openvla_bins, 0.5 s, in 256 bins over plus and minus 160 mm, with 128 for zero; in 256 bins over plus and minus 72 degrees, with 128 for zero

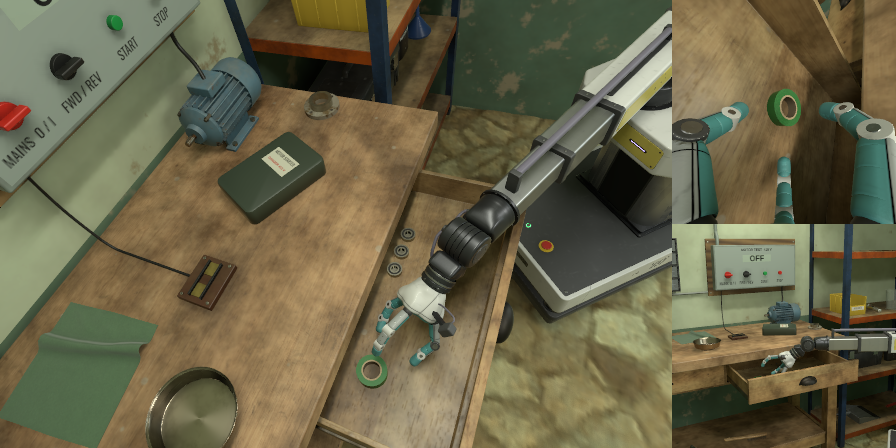R 109 236 837, -49 83 27, -85 -52 4, 89, tips 0 -53 147, 45 26 146, -45 26 146. Camera 882, -15 -57 -81

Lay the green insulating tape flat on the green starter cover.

122 136 129 130 130 126 160 128 128 128 128 128 128 128 128 128
